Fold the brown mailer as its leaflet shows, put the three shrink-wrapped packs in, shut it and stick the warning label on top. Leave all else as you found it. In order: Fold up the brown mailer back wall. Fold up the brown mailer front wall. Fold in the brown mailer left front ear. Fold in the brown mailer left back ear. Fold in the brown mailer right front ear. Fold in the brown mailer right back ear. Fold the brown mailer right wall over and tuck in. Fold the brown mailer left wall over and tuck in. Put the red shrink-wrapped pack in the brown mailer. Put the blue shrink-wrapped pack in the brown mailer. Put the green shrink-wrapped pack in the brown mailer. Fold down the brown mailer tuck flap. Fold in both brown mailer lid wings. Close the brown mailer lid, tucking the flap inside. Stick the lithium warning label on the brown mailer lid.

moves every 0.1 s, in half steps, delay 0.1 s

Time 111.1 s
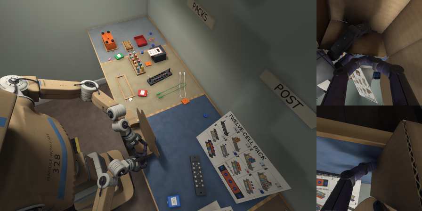C560 R491749295557577530446507584007t500507641i500531646e444705214 L489732302550575457564501576000t500502644i500492645e414674370

Rt500462504i500518501
Rt500471504i500519500
Rt500481501i500517500
Rt500493500i500513500
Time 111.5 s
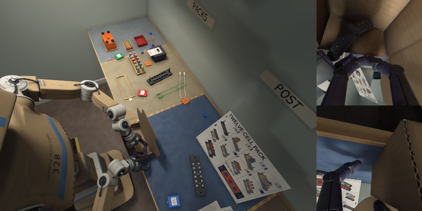C560 R491749295557577530446507584053t500475646i500544646e444705214 L489732302550575457564501577000t500502644i500492645e414674370

Ri500509500
Rt500497501
Ri500504500
Rt500499500i500503500
Ri500502500
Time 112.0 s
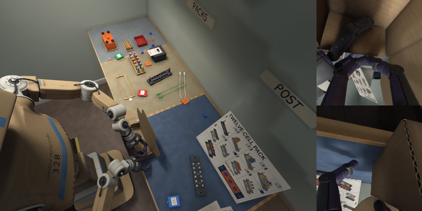C560 R491749295557577531446506584065t500469646i500550646e444705214 L489732302550575457564501576000t500502644i500492645e414674370

Ri500501500
Ri500500501
Ri500499501
Ri500498501
hold
Ri500497500
Ri500497500
Ri500496500
Ri500496500 L492524508
Ri500495500
hold
Ri500494501
Ri500494501
Ri500493501
hold
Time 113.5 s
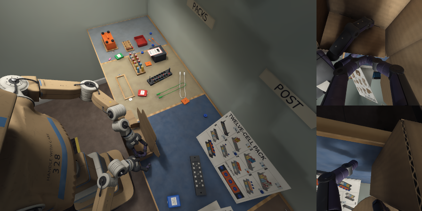C560 R491749296556577531446506584063t500469646i500548647e443705214 L489732302551575457564501577000t500502644i500492645e414675370

Ri500493500
Ri500493500
Ri500493500
Ri500493500
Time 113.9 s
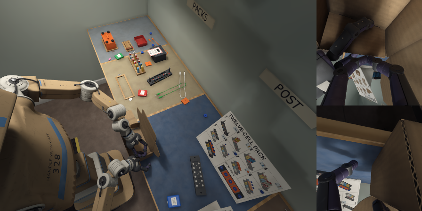C560 R491749296556577531446506584062t500469646i500547647e443705214 L489732302551575457564501577000t500502644i500492645e414675370

hold
Ri500493500
Ri500493500
hold
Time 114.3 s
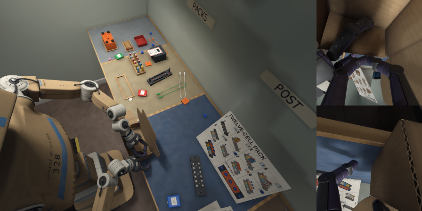C560 R491749296556577531446506584061t500469646i500546647e443705214 L489732302551575457564501577000t500502644i500492645e414675370

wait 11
Ri500495500
hold
hold
L492528510
L492530510
L490534511
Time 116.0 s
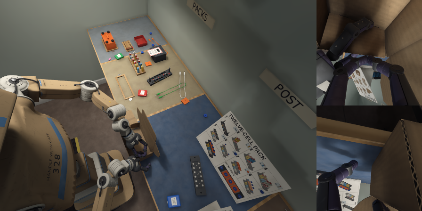C560 R491749296556577531446506584060t500469646i500545646e444705214 L489732302551575457564501576000t500502644i500492645e414675370

Ri500495501 L491536513
L491538513
Ri500496501
R501500498i500496500
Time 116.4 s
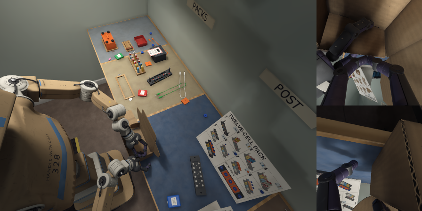C560 R491749295557576531446506584059t500469646i500545647e444705214 L489732302551574456564501577000t500502643i500492645e413675370

hold
Ri500497500
hold
hold
hold
hold
Ri500497499
hold
Ri500498499
hold
Ri500498500
hold
hold
hold
Ri500498501
hold
hold
hold
hold
hold
hold
hold
hold
hold
hold
Ri500498500
hold
hold
hold
hold
hold
hold
hold
hold
hold
Ri500499500
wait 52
Rt500505500 L492528510t500472481i500543468
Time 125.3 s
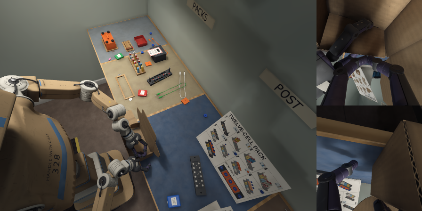C560 R491749295557577531446507584060t500469646i500545647e444705214 L489732302551574456564501577000t500502643i500492645e413675371

Ri500499500 L494518508t500482488i500533479
Rt500505500i500499500 L493504506t500502498i500509495e510486498
R499500502t500505500i500499500 L493490504t500517502i500490501e512482499
R493498506501502498500t500505500i500499500 L495474503t500518502i500487502e509484502
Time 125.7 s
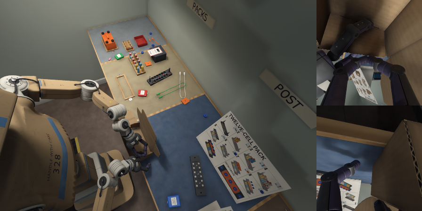C560 R491749295556577531446506584056t500474646i500546646e444705214 L489732302550576458564500577000t500505644i500493644e414674370

R487496507503506497500t500505500 L496462501
R482494511504506499500t500505500 L496474499
R481492513506506499500t500505500
R482494512506506499500t500505500 L498496499
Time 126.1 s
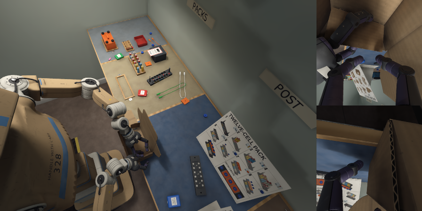C560 R489749297558576531449504586048t500481646i500546646e446705215 L488727302549576459564500577024t500521646i500480647e415671371

R486494510504506499500t500505500
R491496504t500505500
R495500503t500505498i500490500
Rt500517492i500468495
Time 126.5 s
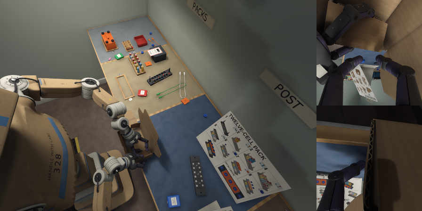C560 R487748299559574531452502587044t500485646i500546646e447704218 L488727302549576459564500576025t500521646i500480647e416671371

Rt500527484i500450485
R496496499502500500500t500529482i500450481
Rt500530481i500451479
Rt500532481
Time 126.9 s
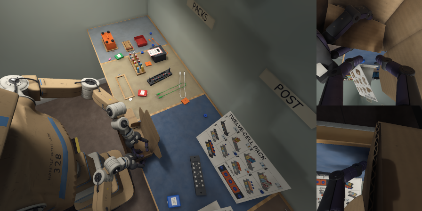C560 R487749299559574531452502587030t500490644i500536646e447704219 L488727302549576459564500576025t500521646i500480647e416671371

R498496500t500531481
hold
hold
hold
